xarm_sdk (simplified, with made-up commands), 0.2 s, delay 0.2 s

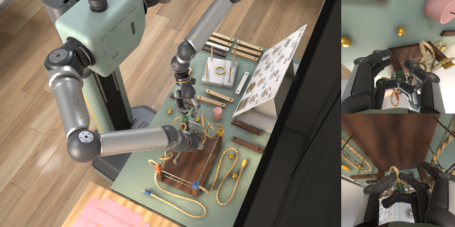R 513 -72 92, -4 49 -87, -100 -9 -1, 3, tips 0 -12 146, 23 57 147, 0 8 146, -23 -21 97. L 411 30 88, 38 -33 -86, 92 17 34, 27, tips 0 24 144, 23 -24 146, 0 -21 147, -23 22 98. Base. Camera 905 -639 1442, -35 39 -85, 81 59 -6
right.set_servo_cartesian([512.7, -72.2, 91.7, -179.6, 29.7, -84.9])
right.set_gripper_position(17)
right.move_thumb(0.0, -12.0, 145.5)
right.move_index(23.0, 57.0, 146.6)
right.move_middle(0.0, 8.2, 145.9)
right.move_ring(-23.0, -21.5, 96.9)
left.set_servo_cartesian([411.4, 29.8, 88.1, 158.4, 22.0, 92.2])
left.set_gripper_position(183)
left.move_thumb(0.0, 23.5, 144.4)
left.move_index(23.0, -24.4, 146.4)
left.move_middle(0.0, -21.3, 146.5)
left.move_ring(-23.0, 21.6, 97.5)
base.move(0.0, 0.0, 0.0)

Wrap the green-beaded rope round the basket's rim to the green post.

right.set_servo_cartesian([513.1, -72.3, 91.6, -179.6, 29.7, -85.0])
right.set_gripper_position(0)
right.move_thumb(0.0, -10.2, 144.7)
right.move_index(23.0, 57.2, 146.2)
right.move_middle(0.0, 4.3, 143.5)
right.move_ring(-23.0, -21.5, 97.6)
left.set_servo_cartesian([420.4, 28.8, 80.6, 154.4, 21.3, 90.7])
left.set_gripper_position(187)
left.move_thumb(0.0, 24.2, 145.0)
left.move_index(23.0, -24.3, 146.4)
left.move_middle(0.0, -21.5, 146.6)
left.move_ring(-23.0, 21.6, 98.3)
